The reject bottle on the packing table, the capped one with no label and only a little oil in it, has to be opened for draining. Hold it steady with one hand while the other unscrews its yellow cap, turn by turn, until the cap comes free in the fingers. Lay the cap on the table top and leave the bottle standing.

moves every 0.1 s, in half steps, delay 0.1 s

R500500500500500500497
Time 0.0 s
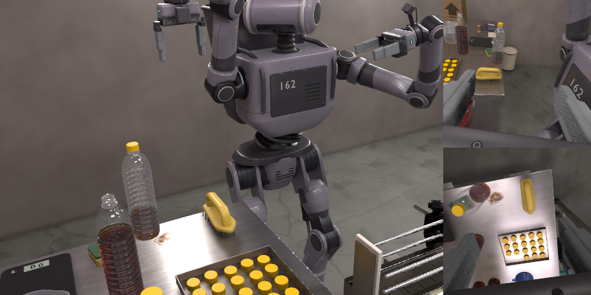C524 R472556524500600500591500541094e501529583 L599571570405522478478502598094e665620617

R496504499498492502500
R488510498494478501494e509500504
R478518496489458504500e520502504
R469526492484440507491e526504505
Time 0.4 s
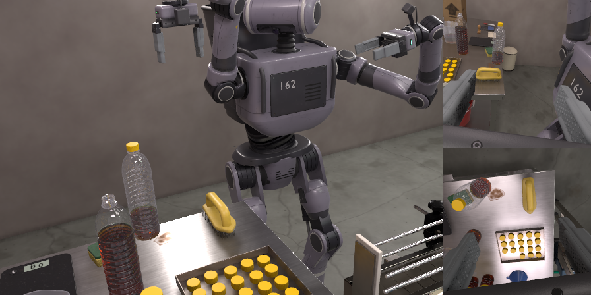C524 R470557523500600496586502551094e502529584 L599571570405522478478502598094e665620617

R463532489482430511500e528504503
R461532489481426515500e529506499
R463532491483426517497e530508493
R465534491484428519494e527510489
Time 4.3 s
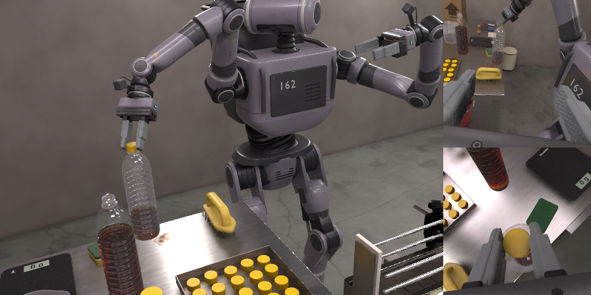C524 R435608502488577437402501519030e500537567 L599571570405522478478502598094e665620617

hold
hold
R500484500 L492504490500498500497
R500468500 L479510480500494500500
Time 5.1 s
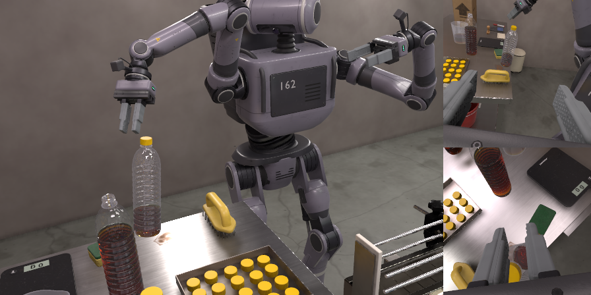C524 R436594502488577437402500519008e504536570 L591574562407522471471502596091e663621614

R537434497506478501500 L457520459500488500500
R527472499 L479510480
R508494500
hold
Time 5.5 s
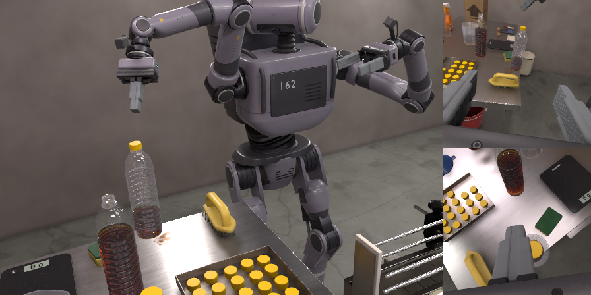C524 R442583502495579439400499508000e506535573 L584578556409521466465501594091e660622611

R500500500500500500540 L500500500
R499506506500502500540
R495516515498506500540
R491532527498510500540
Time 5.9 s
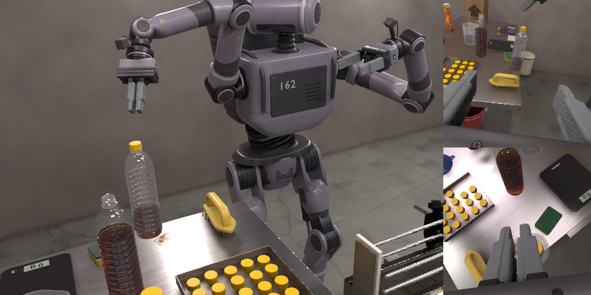C524 R442584502494579439400499509025e507535573 L584578555409521465465501594091e660622611

R486546540496514499524
R486544540496514499500
R490532531498510500500
R495520517
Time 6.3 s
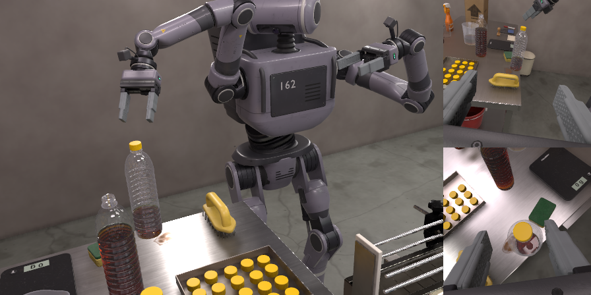C524 R439592509489577437401500517063e508534575 L584578556409521465465501594091e660622611

R499508506500502500500
hold
R500500500
R500500500500500500495
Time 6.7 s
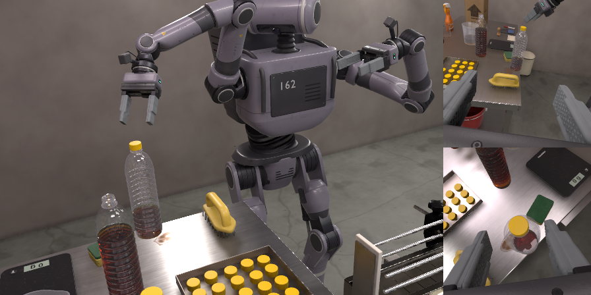C524 R439594511488577437402500520063e509534576 L584578556409521465465501594091e660622611

R498514491
R496538479500500500490
R493554470
R494556468500500500496
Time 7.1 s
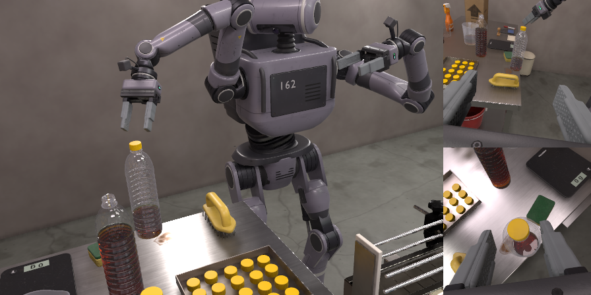C524 R438600508488577437402500519053e507535574 L584578556409521465465501594091e660622611

R495544475
R497528485
R499512494
R500504498
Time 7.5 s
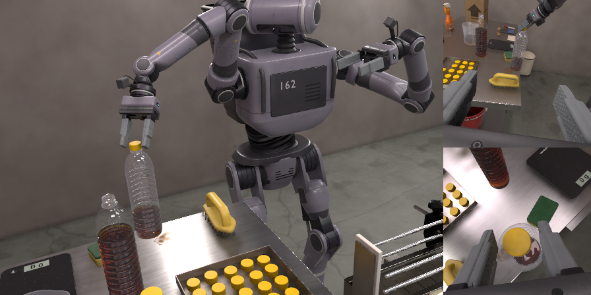C524 R437608503488577437402500519049e503537568 L584578555409521465465501594091e660622611

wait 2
R500498500500500500460
R500500500500500500460
R500500498500500500460
hold
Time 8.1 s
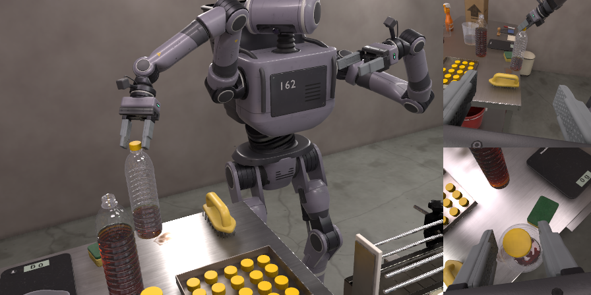C524 R437608503488577437402500519049e503537568 L584578556409521465465501594091e660622611

R500500500500500500460
hold
hold
hold
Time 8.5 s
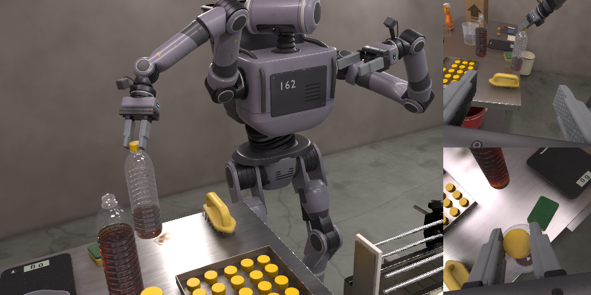C524 R437608503488577437402500520030e503537568 L584578556409521465465501594091e660622611

hold
hold
R500486500 L493504493500498500500
R500468500 L485506485500496500500
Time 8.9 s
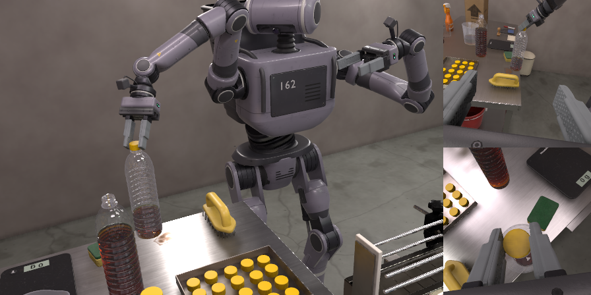C524 R437608503488577437402501520030e503537568 L584578555409521465465502594091e660622611

R500442498e513492517 L474510477500494500500
R502422500500498500500e514490521 L467514469500492500500
R513410498502490500500e514490521 L464518465500490502500
R525408497504482501500e510490522 L464518463500490502500
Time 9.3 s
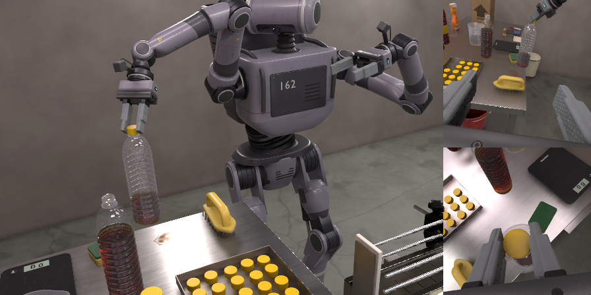C524 R437595503489577437402500518030e505536571 L578580549411521461460501592091e657622609

R549420497506474501500e514492525 L466518465500490500500
R572440497506468501500e520492526 L466516465500490500500
R588464496506466501500e524494525 L466518465498490502500
R597482494506466499500 L464518465498490502500
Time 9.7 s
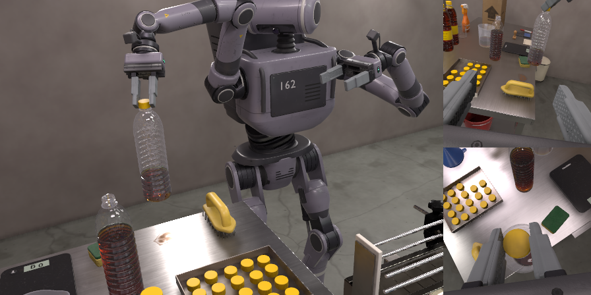C524 R450579503501580440400499497030e509534576 L570584541414521454453501588091e653623605

R601494495504466499500 L466520465500490500500
R601498495502464498500 L466518465500490500500
R602500497502464498500 L466518465500490502500
R600498496502466498500 L466518465500490502500
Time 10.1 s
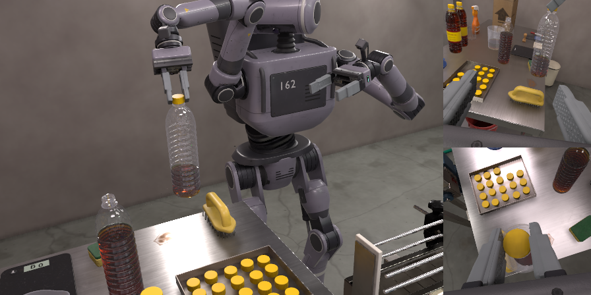C524 R472578502516582445404499471030e516534580 L562589533417520448447501585091e648624601

R600498496502466498500 L466520465500490500500
R600498496500464498500e515502517 L465520467500490500500
R598498496499464496500 L465522467500490502500
R598496496497466495500 L465522467500490502500
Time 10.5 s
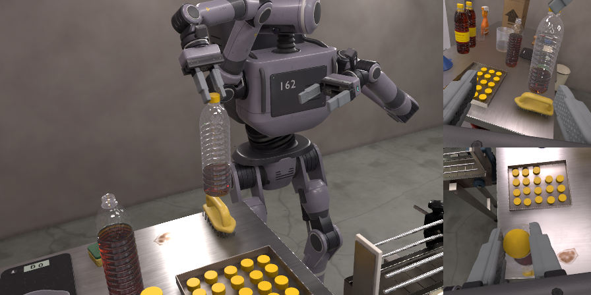C524 R492578501529582451414500449030e521535584 L555593526421520442441501581091e641625597

R600496496497466495500e508498514 L468522465500490502500
R600496496497466495500e495492513 L468522465500490502500
R598494496495466495500e498496510 L467524467500490500500
R594494497493466495500e497498504 L469524470498490500500
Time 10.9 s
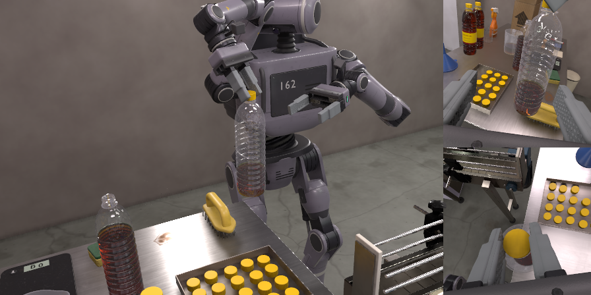C524 R517577500545580460433501426030e523535587 L546598518425518436435500576091e634626594

R576496498495474495500e496498501 L478520476498492502500
R549496499497484495500 L485512485500494502500
R522496500498492498500 L491506492
hold
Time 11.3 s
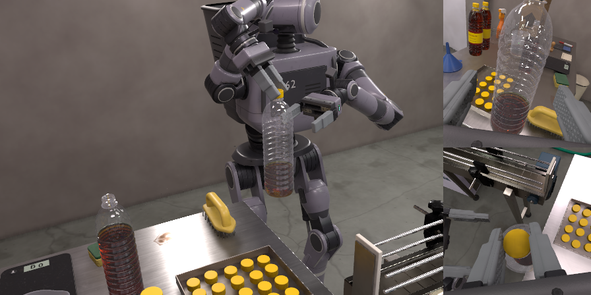C524 R531577500554577466446500416030e523535587 L542602513429517432431500572091e627628592

hold
hold
hold
L483504485
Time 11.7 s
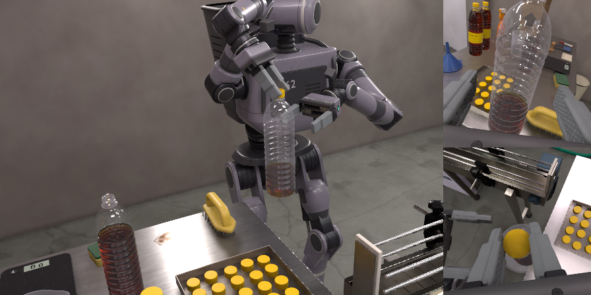C524 R532577500554577466447500415030e523535587 L542602513429517432431500572091e627628592

L464508467
L446512451
L441514448
L460508466e473462483
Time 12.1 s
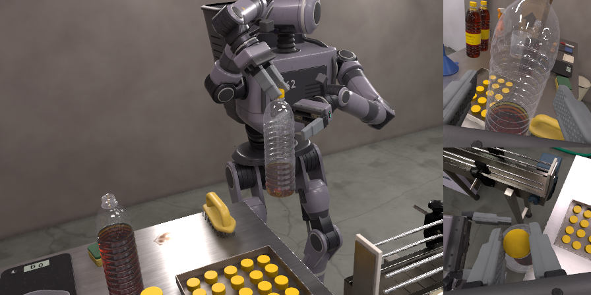C524 R532577499554577466447500415030e523535587 L533604504429517432431500572091e619626589

Le514456488
Le530454491
R502498500 Le528452493
L500498502e523448494
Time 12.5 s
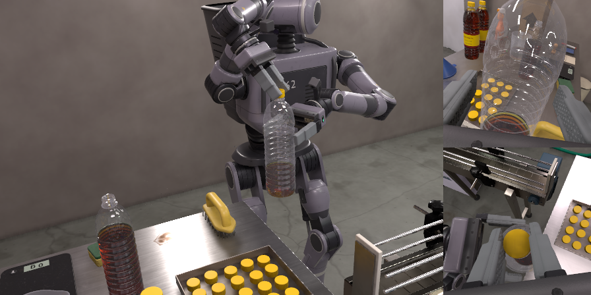C524 R532577500554577466447500415030e523535587 L530605501429517432431500572091e618617586

L491500492500502500496e503460494
R500498502 L476506477e471472491
L469508472
L477506481
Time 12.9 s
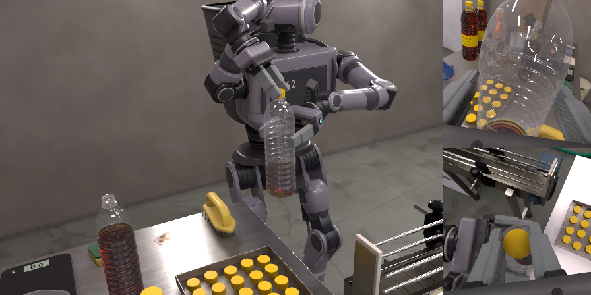C524 R532577499554577466447500415030e523535587 L526606498429517432431500573091e618608584

L490502490
L495502495500500500496
L496500497
L496500499500500500496
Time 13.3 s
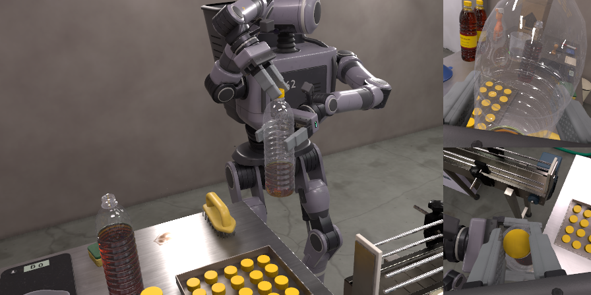C524 R531577500554577466447500415030e523535587 L524606496429517432431500572083e613607583

hold
L498500502500500500496
hold
L498500502500500498496
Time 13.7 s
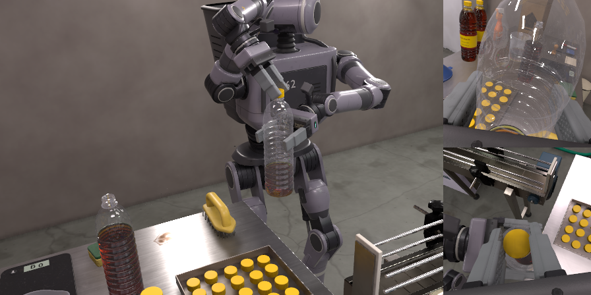C524 R531577500554577466447500415030e523535587 L524606496429517432431500572078e613607583

R502498500498500498500
hold
L498500502498500500496
hold
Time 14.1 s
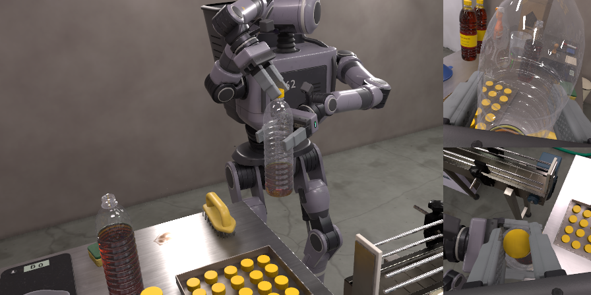C524 R531577500554577466447500415030e523535587 L524606496429518432431500572076e613606583

hold
R502500498500500498522 L500500502500500500496
hold
L498498500
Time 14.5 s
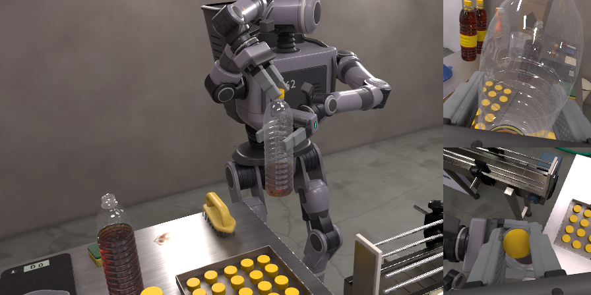C524 R532577500554577467447501415030e523535587 L524607496429517432431499572075e613607583

hold
hold
hold
R500498502506506503500 L502498500500500500506
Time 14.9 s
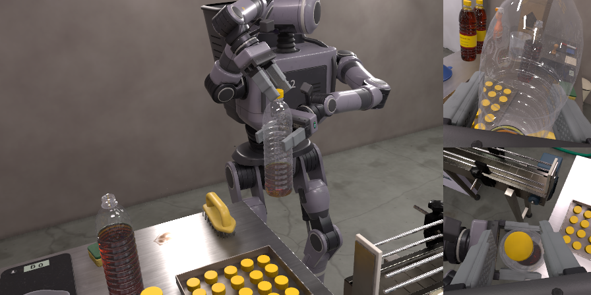C524 R532577499555577466447501415052e523535587 L523607496429518432431500572075e613607583

R498498502517514507500e503504496
R500498502528526511500
R498496502540542514500e504510478
R497496504546554517500e503510474
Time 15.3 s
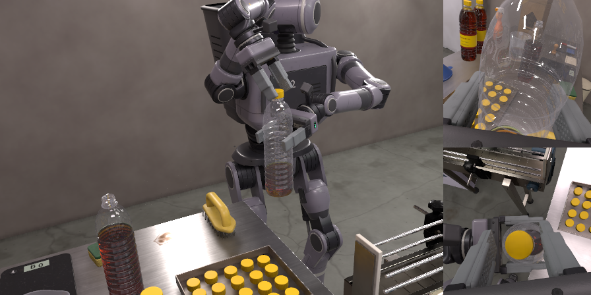C524 R531576500544585472434510425052e524536586 L524607496429518432431500572075e613607583

R495498503546562517500
R496500501541568520500e511524461
R498502502539572522500
R497502504534578523500e508528457
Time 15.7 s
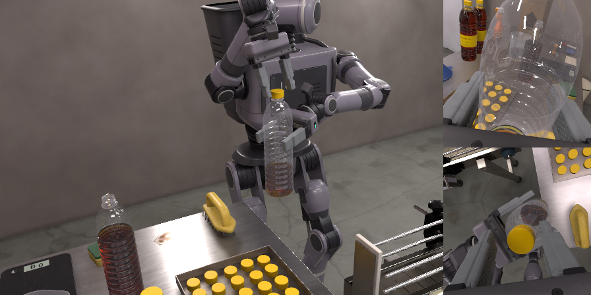C524 R530576500521597487406516470052e525540578 L524607496429518432431500572074e613607583

R497506504527580528500
R497506504520582522500e505528464
R500506502510584510500e497512483
R498504500502588500500
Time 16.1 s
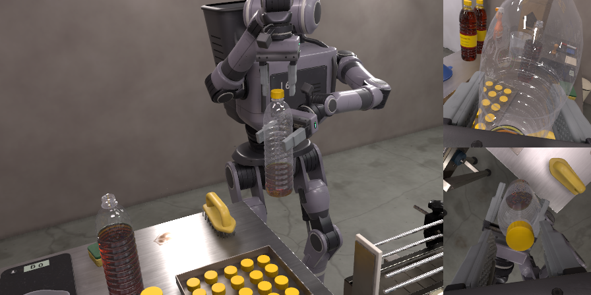C524 R530577501500600500405500532052e527546569 L524607496429518432431500572074e613607583

R500502502500588498500e500498502
R502502500500590500500
R500500500500590500500e498498502
R500500500500592500500
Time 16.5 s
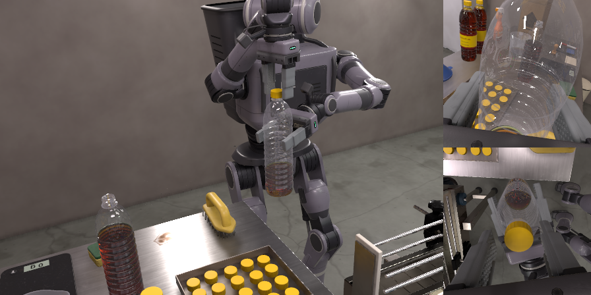C524 R530577501500600500447500585052e528547569 L524606496429518432431500572074e613607583

R500498500500594500500e498500500
R502500500500594500500e496496501
R500500500500594500500
R498500502500596500500e500500500
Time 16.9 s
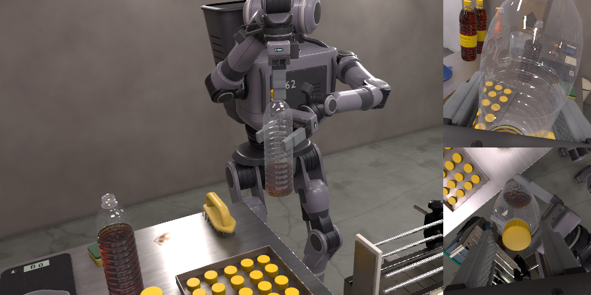C524 R530577501501600500515500599052e527546569 L524606496429518432431500572074e613607583

R500500500500598502500
R500498500500598500500e500500500
R502500500500600500500e498496502
R500500502500592500500e496496501
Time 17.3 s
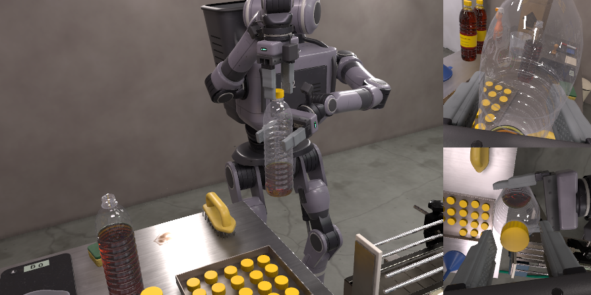C524 R530577501500600500578500563052e528547569 L524606496429518432431500572074e613607583

R500500502500576500500
R500498500500550500500
R500500500500522500500
R500500500
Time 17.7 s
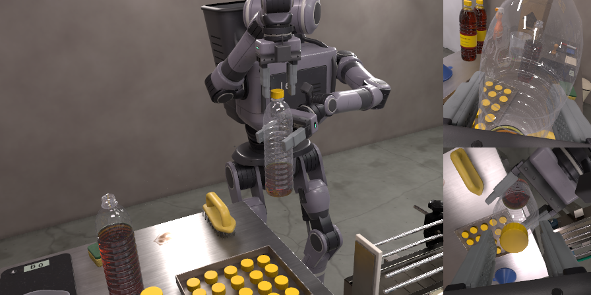C524 R530577501500600500598500519052e528547568 L524606496429518432431500572074e613607583

hold
hold
R498502500
R494502499500500500460
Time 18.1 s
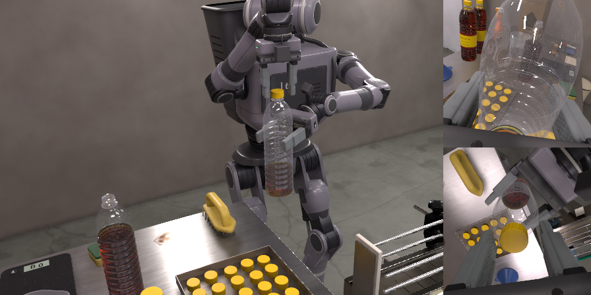C524 R530577501500600500598500518052e528547568 L524606496429518432431500572074e613607583

R496502499500498500460
R498500500500494500460
R500500500500492500500
R500500502500492500469
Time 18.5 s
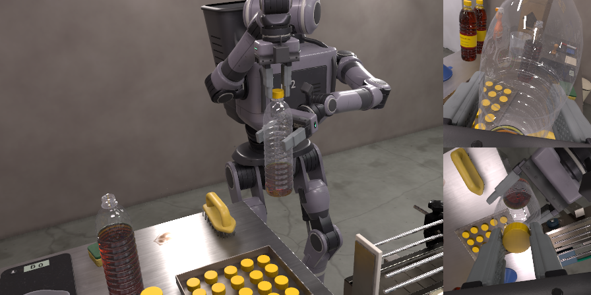C524 R529578501500600500598500521031e528547568 L524606496429518432431500572074e613607583

R502500502500492500500
R502500502500490500500
R502500502500486500500
R500500500502482500500
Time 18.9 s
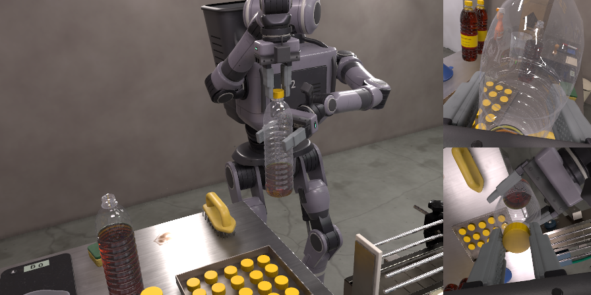C524 R529578501500600500596500527030e528547569 L524606496429517432431500572074e613607583

R500500500502474500500 L500498502500502500506
R500500502500462500500e491492502
R499500504500448500500
R499498504502434500500
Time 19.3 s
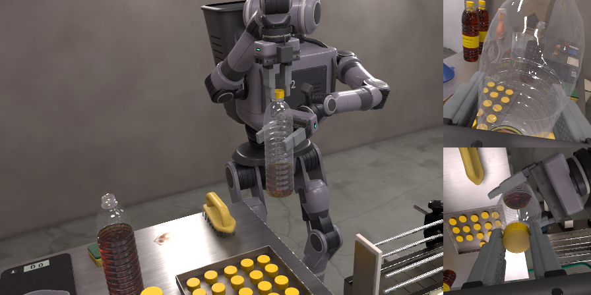C524 R529578500501600499588500547030e527546569 L524606495430517431430500571074e612607583

R500500502502414502500
R500500500502400502500e484488501 L499500504500502500500
R498500502502396500500
R496498499500394500500e496498499
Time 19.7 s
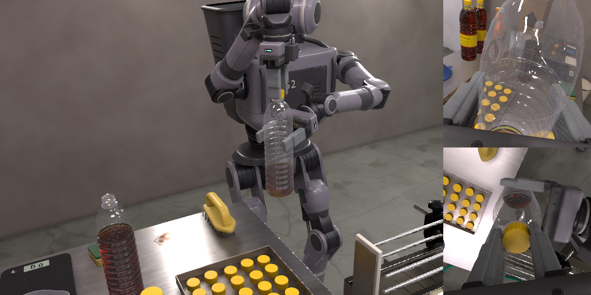C524 R529578501501600500540500592030e524544569 L524606496429518432431499572073e613607583

R498500500500394502500
R500500498500394502500e502502498 L502498500
R498498500500394502500
R498498500498392502500e502502500
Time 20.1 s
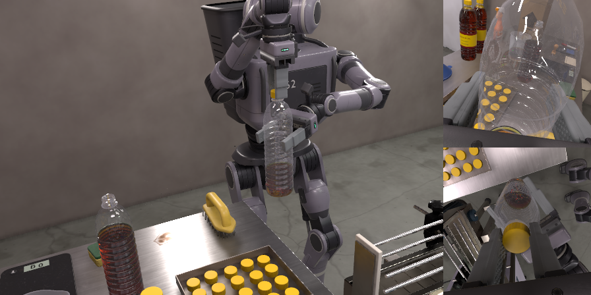C524 R529577501501600501461500592030e523544569 L524606496429518432431499572073e613607583

R498500500498394502500
R500500498498394502500e502502498
R498498498498392502500e509504498
R498498498498394502500
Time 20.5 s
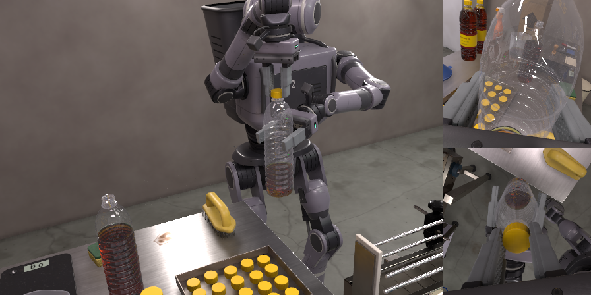C524 R529577501502600501406501535030e523544569 L524606495429517432431499572073e613607583

R498500498498394502500e504502501
R498500498498394502500
R500500498498392502500e504502503
R500498498496392501500
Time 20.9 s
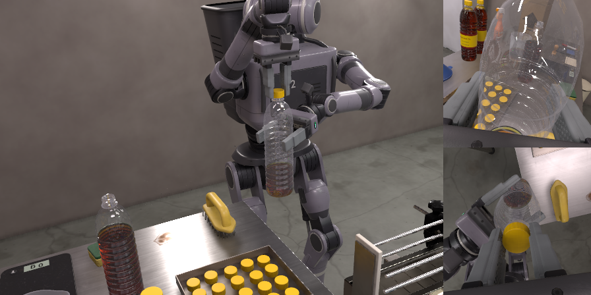C524 R529577501501600502410502456030e523544569 L524606495429517432431499572073e613607583

R500498498496394501500e506502503
R500500498498394502500
R501500496498394500500e504502501
R500498498498392500500
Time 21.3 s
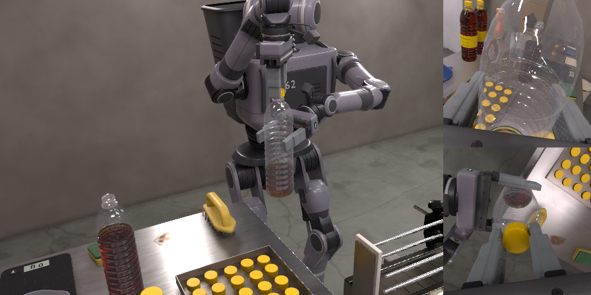C524 R529577501500600501470501405030e523544569 L524606495429517432431499572073e613607583

R500498498498392500500e504500503
R502500498498394500500e507504503
R502500498498394500500
R502500500498394500500
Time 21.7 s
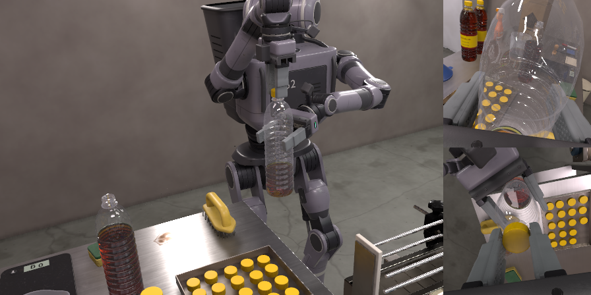C524 R529577501500600501549501413030e523544569 L524606495429517432431499572073e613607583

R500500500498394498500
R502500500500400498515
R502500498500438500500
R502500500
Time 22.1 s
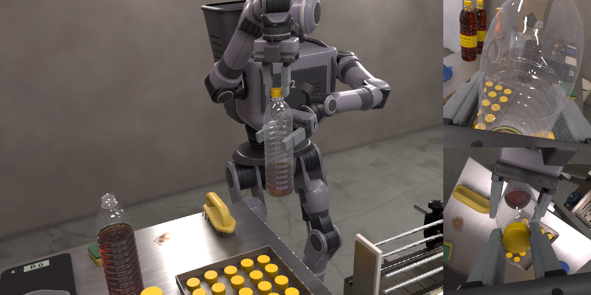C524 R529577501500600500595500469030e521542569 L524606496429517432431500572073e613607583

hold
R500500500500508498500
R500500500500546500500
R500500500500588500500
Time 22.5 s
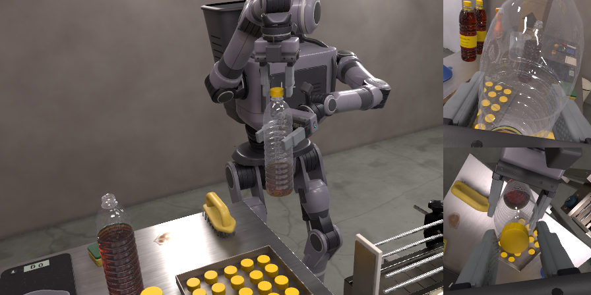C524 R529577501500600500594500466045e521542569 L524606496429517432431500572073e613607583

R500498500500606500500
R500498500500610500500
R500500502500610500500
R500500502500608502500
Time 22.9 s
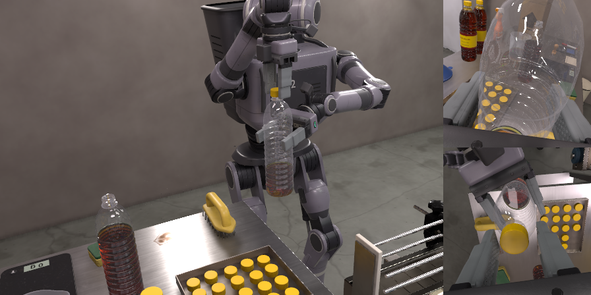C524 R529577501501600501541500409045e524545569 L524606496429517432431500572073e613607583

R500500500500610502500
R500500500498610500500
R500500500498610500500e502500502
R500500500500610500500
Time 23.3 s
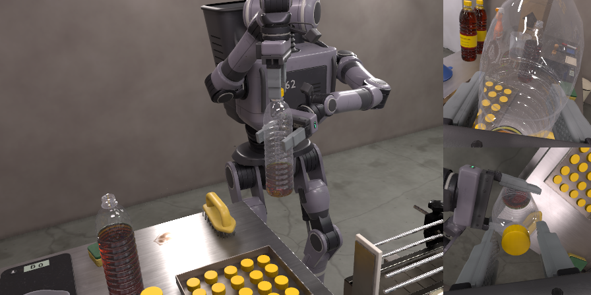C524 R529577501500600500469500405045e528547568 L524606496429517432431500572073e613607583

R500498500500610500500e496498499
R502500500500608500500
R500498502500610500500e498496502
R500500500500602500500
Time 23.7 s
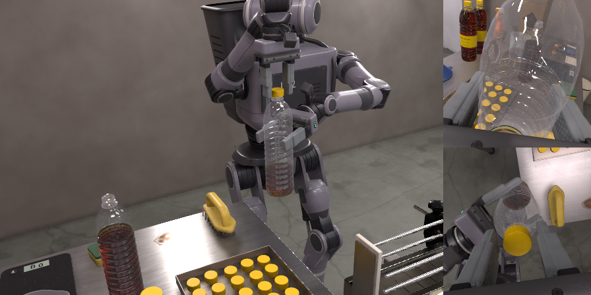C524 R529577501500600500405500469045e527547568 L524606496429517432431500572073e613607583

R498500500500562500500
R500500500500522500500
hold
hold
